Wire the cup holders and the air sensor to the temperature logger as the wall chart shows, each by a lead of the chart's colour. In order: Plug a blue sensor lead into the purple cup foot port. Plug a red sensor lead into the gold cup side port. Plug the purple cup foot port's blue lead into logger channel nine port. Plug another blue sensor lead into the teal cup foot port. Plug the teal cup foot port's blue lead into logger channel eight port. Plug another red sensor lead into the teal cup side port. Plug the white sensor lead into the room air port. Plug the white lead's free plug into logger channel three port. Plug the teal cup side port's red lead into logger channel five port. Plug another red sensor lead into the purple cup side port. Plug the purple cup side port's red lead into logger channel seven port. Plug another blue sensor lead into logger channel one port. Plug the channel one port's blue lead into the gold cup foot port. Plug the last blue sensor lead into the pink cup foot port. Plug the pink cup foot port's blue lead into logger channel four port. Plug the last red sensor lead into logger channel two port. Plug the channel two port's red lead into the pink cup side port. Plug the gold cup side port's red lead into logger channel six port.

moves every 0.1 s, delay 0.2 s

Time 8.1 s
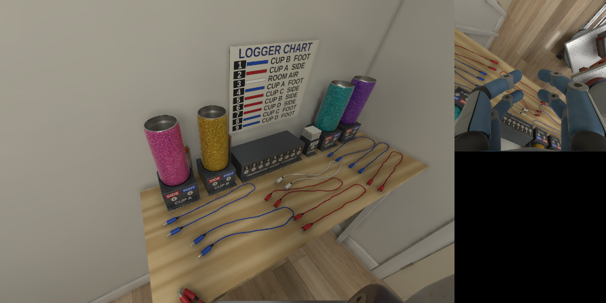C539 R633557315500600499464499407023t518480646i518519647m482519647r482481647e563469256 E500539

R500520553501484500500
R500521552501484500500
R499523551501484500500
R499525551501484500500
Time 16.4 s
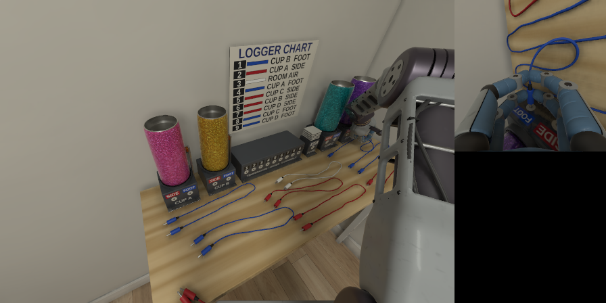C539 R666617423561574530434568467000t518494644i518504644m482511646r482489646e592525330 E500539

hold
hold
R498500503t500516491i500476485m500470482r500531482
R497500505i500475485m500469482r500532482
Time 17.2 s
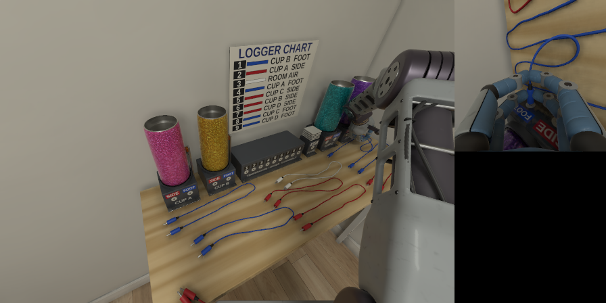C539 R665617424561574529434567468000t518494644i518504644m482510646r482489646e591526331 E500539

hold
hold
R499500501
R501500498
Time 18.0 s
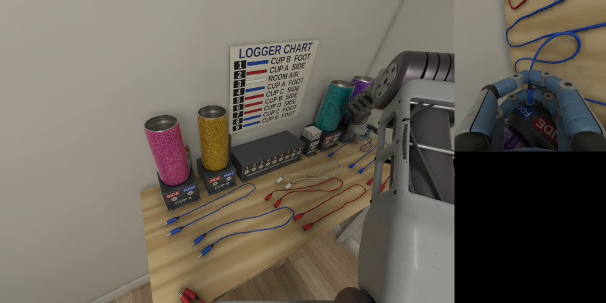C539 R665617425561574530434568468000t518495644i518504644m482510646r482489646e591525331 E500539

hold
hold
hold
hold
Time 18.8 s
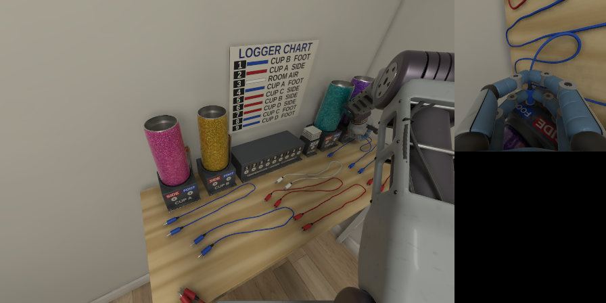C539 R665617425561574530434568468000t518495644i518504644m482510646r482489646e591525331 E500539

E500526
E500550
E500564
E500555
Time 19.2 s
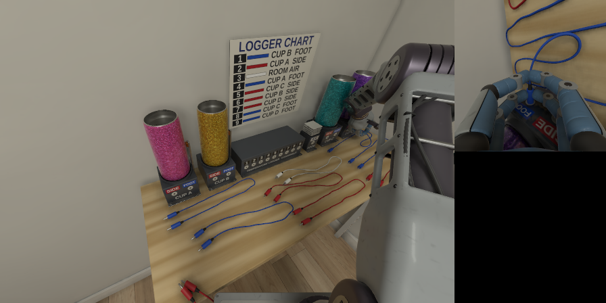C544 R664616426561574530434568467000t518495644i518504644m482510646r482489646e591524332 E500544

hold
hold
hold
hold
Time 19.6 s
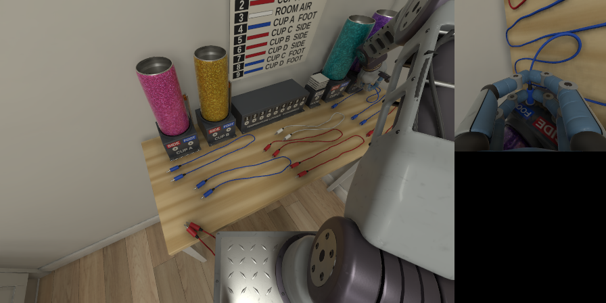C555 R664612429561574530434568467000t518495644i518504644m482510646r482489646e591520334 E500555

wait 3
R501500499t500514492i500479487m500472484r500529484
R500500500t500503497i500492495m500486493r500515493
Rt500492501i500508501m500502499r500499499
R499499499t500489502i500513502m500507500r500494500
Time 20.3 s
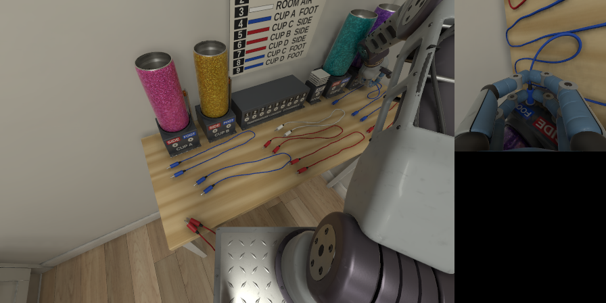C555 R664612429561574530434568467000t518494644i518504644m482510646r482489646e591520334 E500555

R492494492i500512503m500507500r500494500
R482489484t500497501i500506502m500504501r500496500
R472486476500500501500t500497501i500505501m500504501r500496501
R466488471498500503500t500497500r500498500
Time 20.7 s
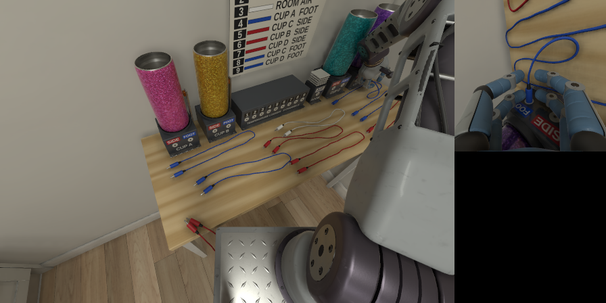C555 R661610426561574530434568467016t518484646i518516646m482517646r482483646e589515332 E500555

R463488470496500507500m500502500
R463490471495500511500
R462491470494500513500
R460492469493500513500
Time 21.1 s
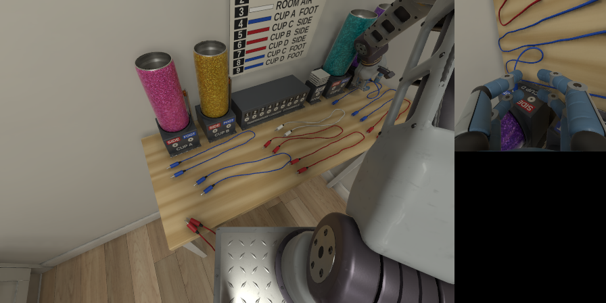C555 R647605414554579527429561465022t518481646i518519647m482519647r482481646e582501325 E500555

R458493468493500513500
R457494468494500512500
R457494467494500512500
R457494468494500511500
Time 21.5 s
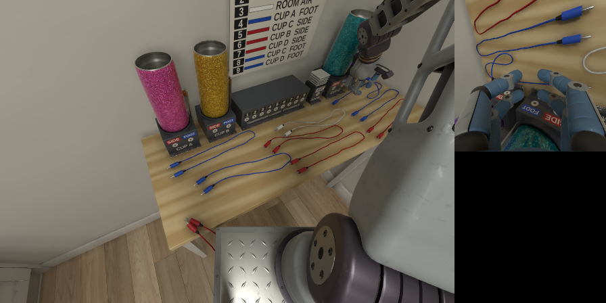C555 R630602401541589521420545460023t518481646i518519647m482519647r482481646e576491316 E500555

R457495468495500510500
R457495468495500510500
R458496468495500510500
R457496469495500509500
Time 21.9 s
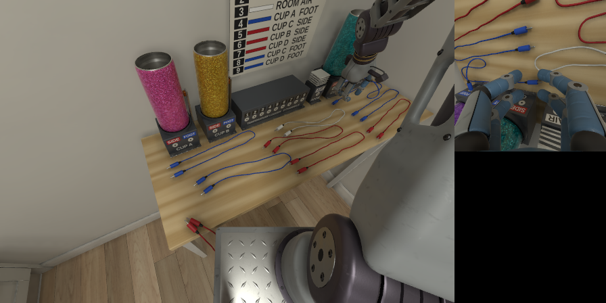C555 R613600387528595514415532458023t518481646i518519647m482519647r482481646e570482307 E500555

R457496468496500509500
R457496468496500509500
R457496468496500508500
R456497469496500508500
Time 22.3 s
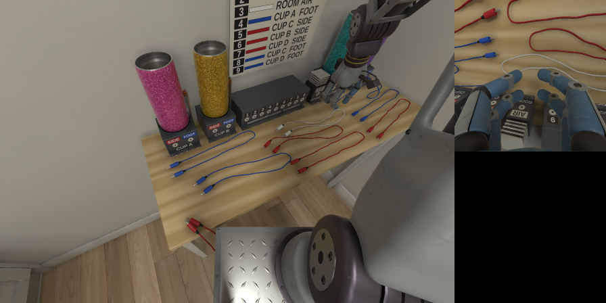C555 R595598374517598509412519457023t518481646i518519647m482519647r482481646e564476298 E500555

R456497468496500508500
R458497469496500508500
R461497472496500507500
R466498476497500506500
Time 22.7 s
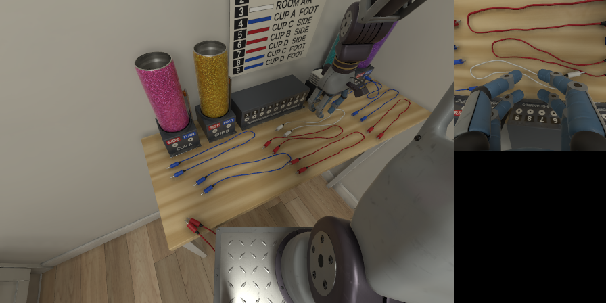C555 R578597360507600504411508456023t518481646i518519647m482519647r482481646e558471289 E500555

R472499480498500505500
R479499484498500504500
R488499491
hold
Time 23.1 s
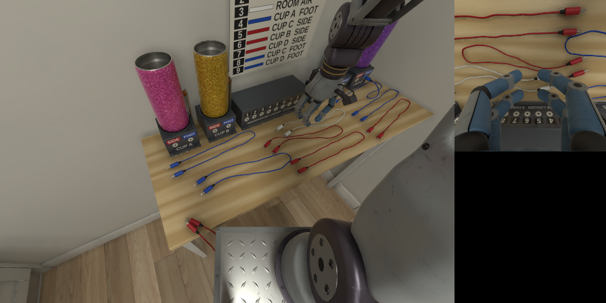C555 R566596351501600501410501456023t518481646i518519647m482519647r482481646e555468283 E500555

R499500500
hold
hold
B496498502
B485492506
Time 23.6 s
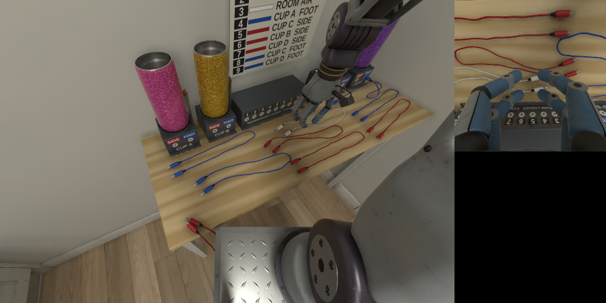C555 R565596351500600500410500456023t518481646i518519647m482519647r482481646e555468283 E500555

B470485513
B458480518
B454479520
B458481518
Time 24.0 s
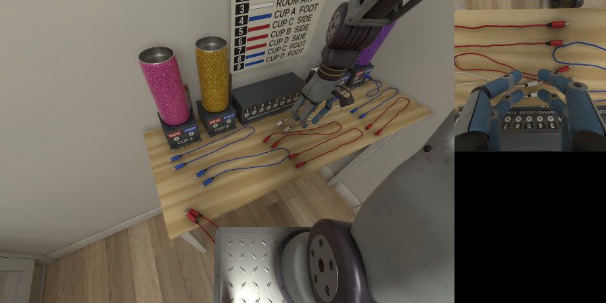C555 R565596351500600500410500456023t518481646i518519647m482519647r482481646e555468283 E500555

B470487513
B486494506
hold
hold
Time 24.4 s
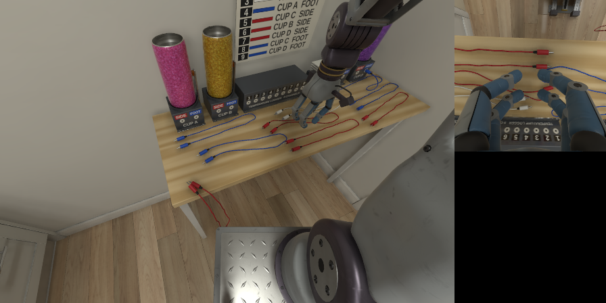C555 R565596351500600500410500456023t518481646i518519647m482519647r482481646e555468283 E500555

hold
hold
hold
R491495494500498500500t500498500i500502500m500502500r500498500
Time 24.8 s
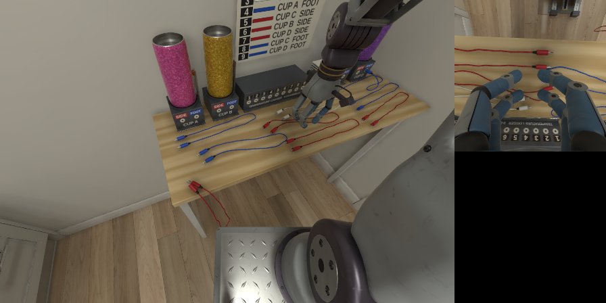C555 R565596351500600500410500456023t518481646i518519647m482519647r482481646e555468283 E500555

R480492488499496499500t500495500i500506500m500506500r500494500
R468492481499494499500t500491500i500509500m500509500r500491500
R461497478499493499500t500490500i500511500m500511500r500489500
R456499474499493499500t500492500
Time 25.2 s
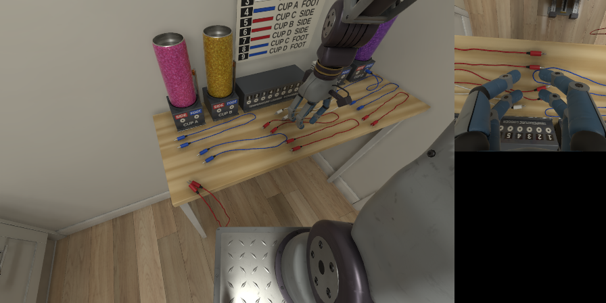C555 R558594346501600499412500452033t518476646i518524647m482524647r482476646e552466278 E500555

R454501473498493499500
R454501473498493499500
R454502473498493499500
R454503473499494500500
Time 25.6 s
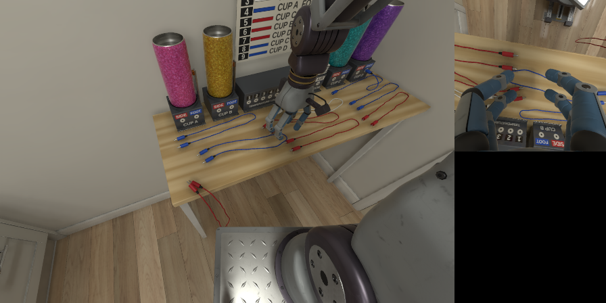C555 R540594336504600498418502443048t518468646i518532647m482532647r482468647e547465270 E500555

R454503473499494500500
R454503473498494500500
R454505473498494500500
R454505473498494500500
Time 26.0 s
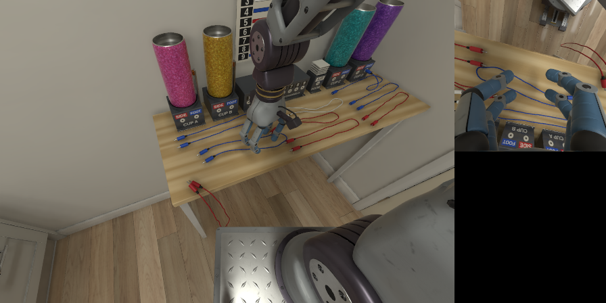C555 R521595324506600497423502436049t518468646i518532647m482532647r482468647e543464266 E500555

R454505474498494500500
R454507474498494500500
R454508474498493500500
R454509474498493500500
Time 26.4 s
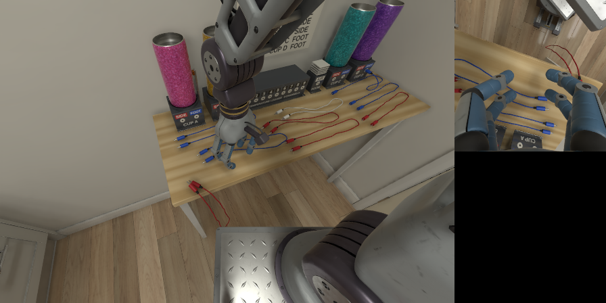C555 R503597313508600495429502430049t518468646i518532647m482532647r482468647e537465266 E500555

R456511476497493500500
R462513479497494500500
R468514483498494500500
R478514488499496501500
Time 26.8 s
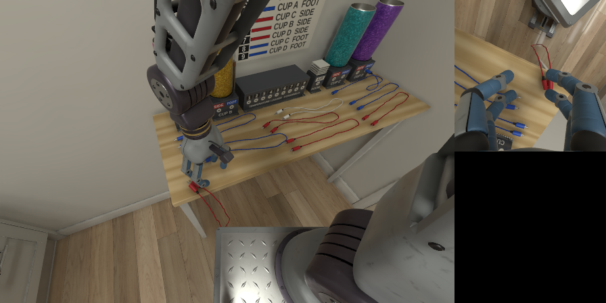C555 R486602303510599493436501423049t518468646i518532647m482532647r482468647e527467268 E500555

R487514493499498501500
R495509497
hold
hold
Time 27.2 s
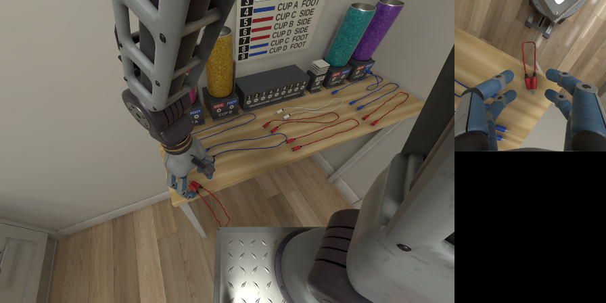C555 R480606299510599493439500421049t518468646i518532647m482532647r482468647e522468270 E500555

hold
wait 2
R502509500500498500500t500503500i500497500m500497500r500503500
R504517499500496500500i500495499m500495499r500505499
R504523499500496500500t500501500i500498500m500499500r500501500
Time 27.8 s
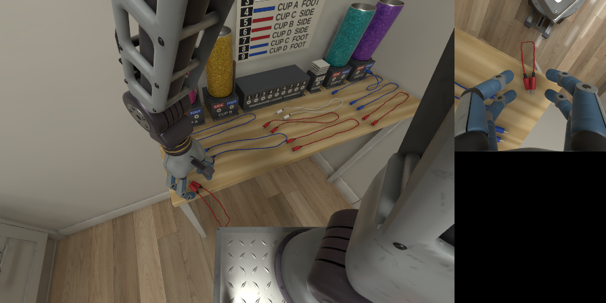C555 R480608299509599493440500420048t518468646i518532647m482532647r482469647e520469271 E500555

R503522498500497500500t500501500i500498500m500498500r500501500
R501519499i500501500m500500501
R500513500
R500507500
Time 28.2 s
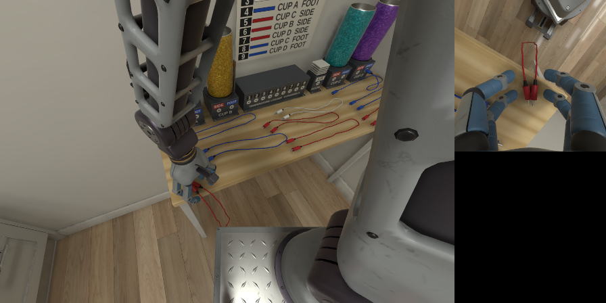C555 R482616299510599493443500418043t518470646i518529647m482529647r482471646e514472275 E500555

R500503500
Rm500500499
Rt500501500i500499500m500497499r500501500
Rt500505500i500495500m500494500r500505500
Rt500508500i500492500m500491500r500508500
Rt500510500i500489500m500494500r500510500
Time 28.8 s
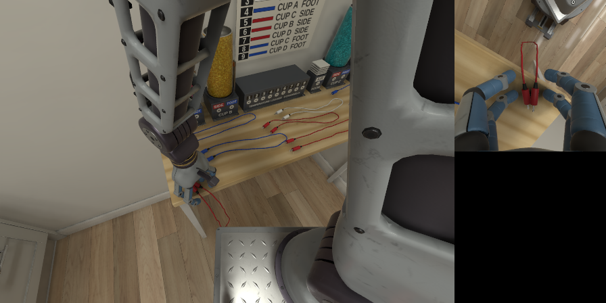C555 R481618299510599493443500418042t518471646i518529646m482528646r482472646e513473276 E500555

Rt500505500i500495500m500495500r500504500
Rt500504500i500495500m500496500r500504500
Rt500501499i500497499m500496499r500503499
Rt500505498i500493497m500492497r500508497
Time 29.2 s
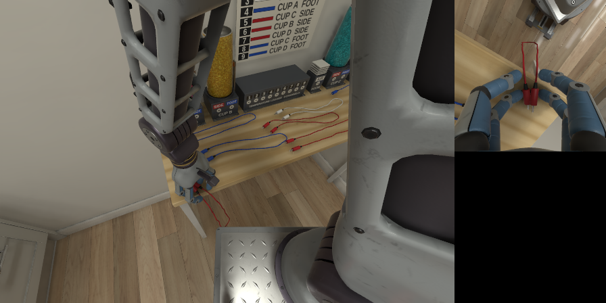C555 R481618299510599493443500418024t518481646i518520646m482520647r482480646e513473276 E500555

Rt500507497i500488495m500487495r500513495
Rt500507497i500489496m500487495r500513495
Ri500493498
Rt500502500
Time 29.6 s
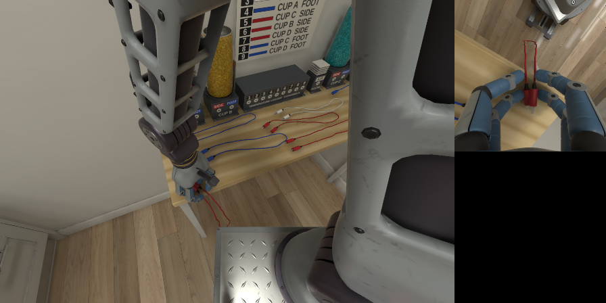C555 R481618299510599493443500418008t518487644i518511643m482517645r482482646e513473276 E500555

hold
hold
Rt500493503i500511505m500505503r500495503
Rm500509504r500492504
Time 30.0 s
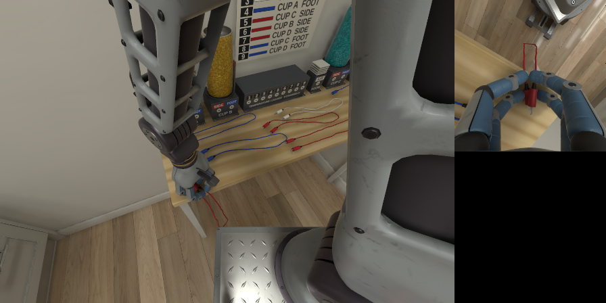C555 R481618299510599493443500418001t518490643i518506642m482511643r482489643e513473276 E500555

Rm500509505r500492505
Rm500504502r500497502
Rm500501500r500499500
Rm500500499r500500499
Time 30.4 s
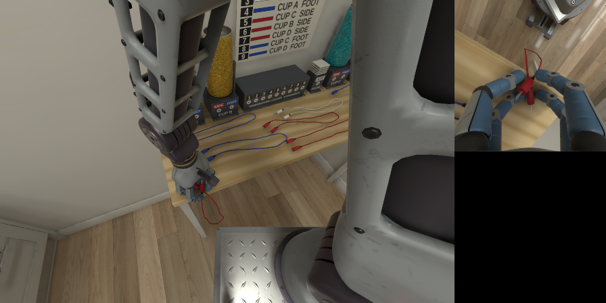C555 R481618299510599493443500418018t518483646i518516647m482518647r482482647e513473276 E500555

hold
Rm500499500
hold
hold
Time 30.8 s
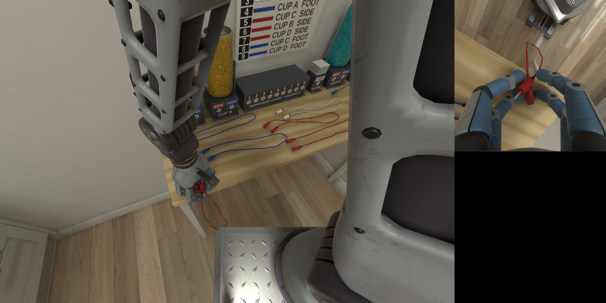C555 R481618299510599493443500418018t518483646i518517647m482518646r482482646e513473276 E500555

hold
hold
hold
hold
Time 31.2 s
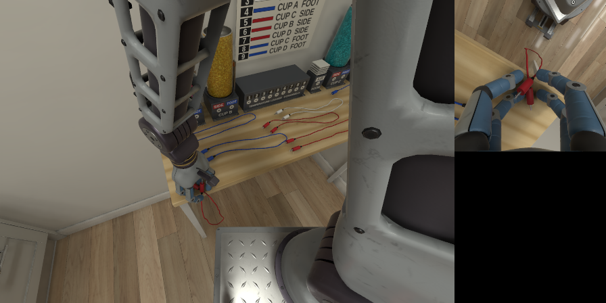C555 R481618299510599493443500418018t518483646i518517647m482517647r482482646e513473276 E500555

hold
hold
hold
hold
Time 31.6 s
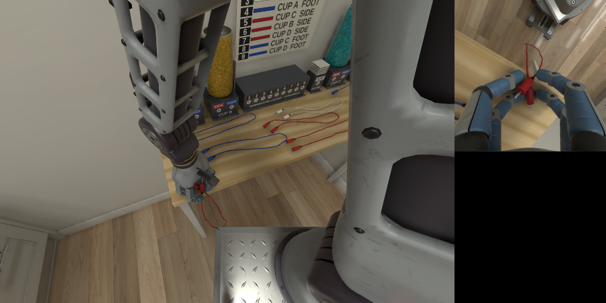C555 R481618299510599493443500418018t518483646i518517647m482517647r482482646e513473276 E500555

hold
hold
hold
hold
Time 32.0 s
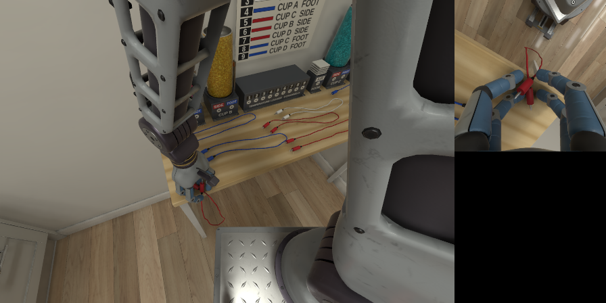C555 R481618299510599493443500418018t518483646i518517647m482517647r482482646e513473276 E500555

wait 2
R500501500
R500503500t500501500i500498500m500498500r500501500
Rt500504500i500495500m500495500r500504500
Ri500495500
Rt500504500i500495500m500495500r500504500
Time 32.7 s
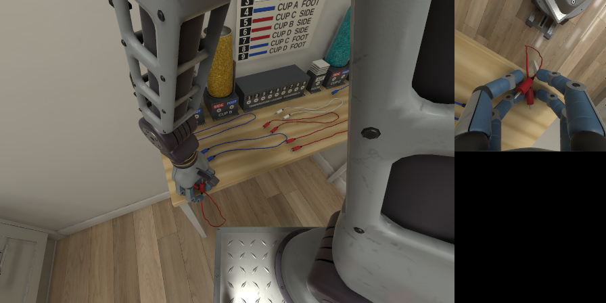C555 R481618299510599493443500418017t518483646i518516647m482517646r482483646e513473277 E500555

Rt500504500i500495500m500495500r500504500
Rt500504500i500495500r500504500
Rt500504500i500495500m500501500r500499500
Rt500504500i500495500m500501500r500499500
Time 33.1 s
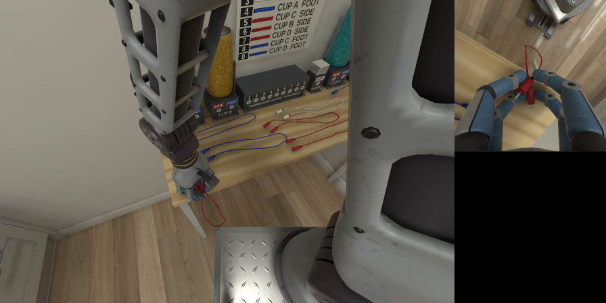C555 R481618299509599493443500418006t518489646i518510647m482513647r482486646e513473276 E500555

Rt500504500
Rt500504500
Rt500504498i500492496m500494498r500506498
Rt500508496i500485492m500487495r500513495
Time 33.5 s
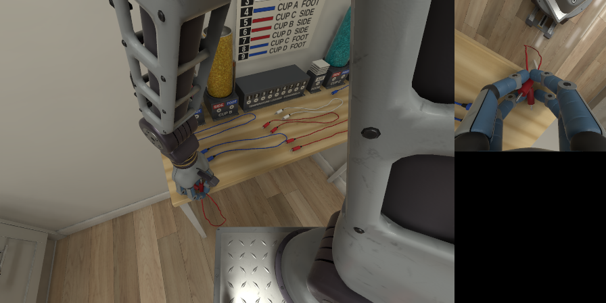C555 R481618299509599493443500418000t518493647i518507647m482513646r482486646e513473276 E500555

R500502501t500512493i500479488m500480491r500519491
R497501505r500518492
R493501510m500482492
R490501513501503501500i500481490
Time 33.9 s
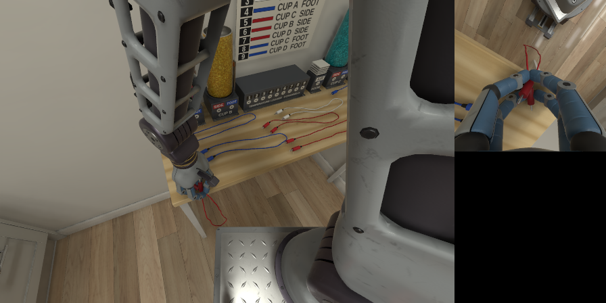C555 R481619299509599493443500418000t518494646i518505646m482511646r482488645e512473277 E500555

R489501515502505501500
R489500516502506502500
R488500517502506502500r500518492
R489500517502507502500
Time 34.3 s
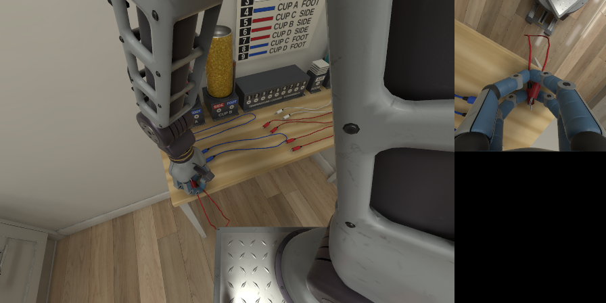C555 R477619304508599494440500420000t518494646i518505646m482511645r482488645e511475279 E500555

R490500517502507502500
R491500517502506502500
R491500517502505502500
R491500516501503502500
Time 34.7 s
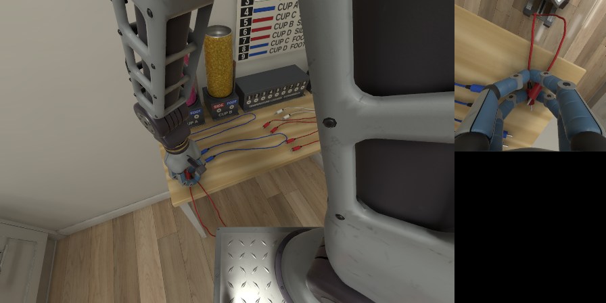C555 R473619311505600496433500426000t518494646i518505646m482511645r482488645e509476282 E500555

R493500513
R496500508
Rt500504498i500490496m500491497r500509497
Rt500500499i500497498m500497499r500503499
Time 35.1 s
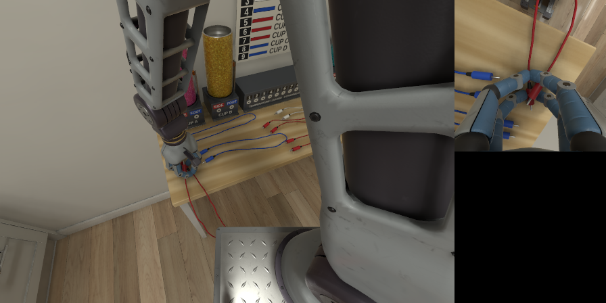C555 R470619317503600497430500429000t518494646i518505646m482511645r482488645e508478285 E500555

Rt500500499
Ri500497498r500504499
Rt500501499r500504499
R500497500i500497499
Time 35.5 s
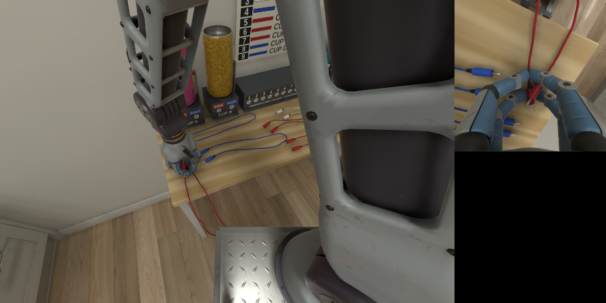C555 R469619318503600497430500429000t518492646i518505646m482512646r482487646e508478285 E500555

R500492500
R500488501
R500488501
R501488501
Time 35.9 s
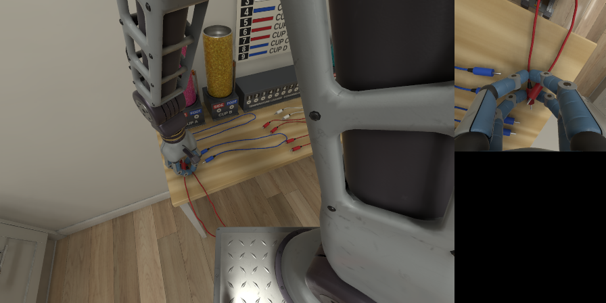C555 R469617317503600497430500428000t518491645i518505646m482512646r482487646e510476283 E500555

R501487501
R500487502
R500488502
R500489503t500502500
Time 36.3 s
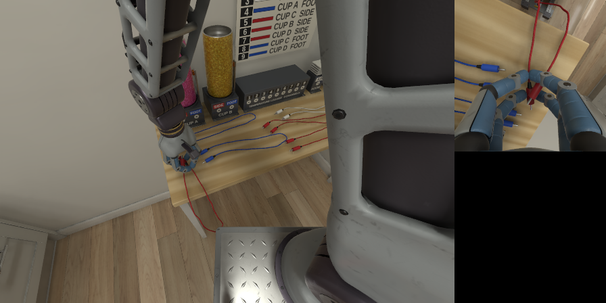C555 R470612318503600497430500428000t518491645i518505646m482512646r482487646e513474281 E500555

R501489503
R501493503i500496499
hold
R500500500t500502499
